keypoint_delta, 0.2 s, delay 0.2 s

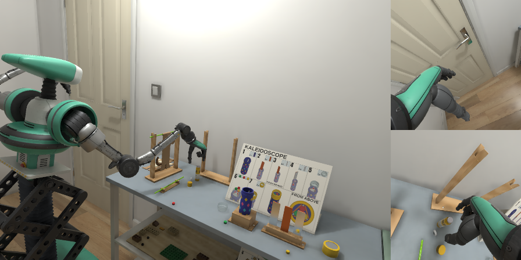R 52 552 1338, 1 100 0, 86 -1 51, 48, tips 15 4 124, 15 91 126, 6 44 74, -10 41 66, -21 39 59. L -864 298 1707, 0 100 0, -56 0 -83, 96, tips 15 12 123, 21 -106 124, 4 -106 125, -13 -107 122, -28 -104 102. Base. Camera 677, 2 27 96, 100 -8 0

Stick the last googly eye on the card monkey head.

R473502502561497486489498486t500519500i500483500m500500500r500500500l500500499 L500500500 B500500500
